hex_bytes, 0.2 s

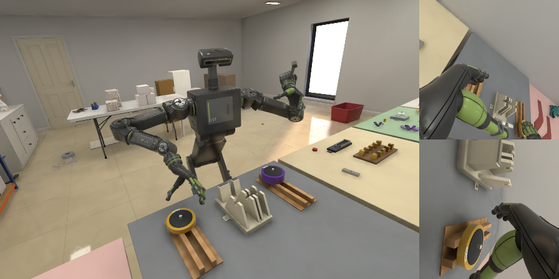R -128 495 591, -16 69 -70, 97 0 -23, 96, tips 15 -20 118, 21 114 119, 4 115 120, -12 116 116, -28 113 96. L 333 231 888, -70 29 -65, -71 -39 59, 96, tips 15 12 123, 21 -106 124, 4 -106 125, -13 -107 122, -28 -104 102. Base. Camera 580, -3 39 92, 100 7 0

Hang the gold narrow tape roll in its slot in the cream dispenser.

808803848800800800000800800800800800800800800800800800800800800800800800800800800800000800800800800800800800800800800800800800800800800800800
